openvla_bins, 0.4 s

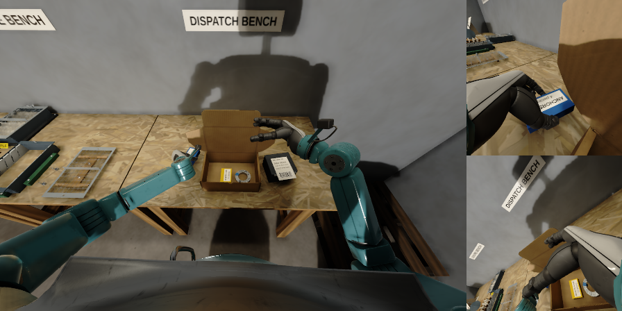R 68 -78 463, -98 -7 19, 19 -57 80, 96, tips 15 -12 123, 21 106 124, 4 106 125. L -211 4 755, 27 2 96, 91 32 -26, 32, tips 15 -14 125, 15 -78 125, 6 -44 69. Base. Head 2 51. Camera 643, 0 -63 -78

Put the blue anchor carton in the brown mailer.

128 128 128 128 128 128 255 128 128 128 128 128 128 128 128 128 128 129 126 128 128 128 46 127 128 127 128 128 128 128 128 125 128 128 128 128 128
